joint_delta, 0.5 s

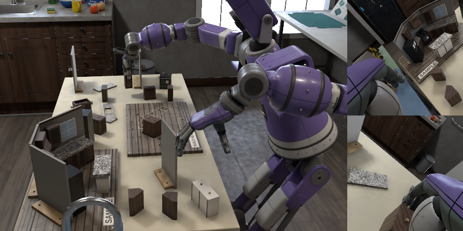R joints 118 64 -108 63 60 -75 90, 531 -603 110, 0 0 -100, 13 -99 0, 42, tips 15 16 124, 24 72 125, 6 72 125, -10 42 56. L joints 93 115 -51 122 107 -64 1, 348 424 289, 0 0 -100, -98 18 0, 96, tips 15 12 123, 21 -106 124, 4 -106 125, -13 -107 122. Torso joints 439. Base. Camera 535 1313 831, -11 -89 -44, -99 12 1

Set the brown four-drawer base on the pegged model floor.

R561693530908425414498485t502523495i499489497m500489496r500500501 B500500500
